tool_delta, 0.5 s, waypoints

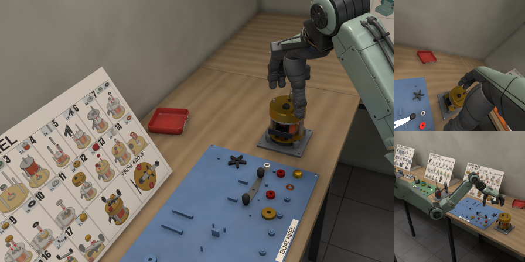R 164 446 711, 1 100 1, -20 -1 98, 103, tips 20 -5 149, 30 117 150, 8 117 150, -13 48 79. Base. Camera 635, -5 60 80, 100 8 0

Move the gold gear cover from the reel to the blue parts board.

R473555500500501433499t500500500i500500500m500501500r500500500 B500500500
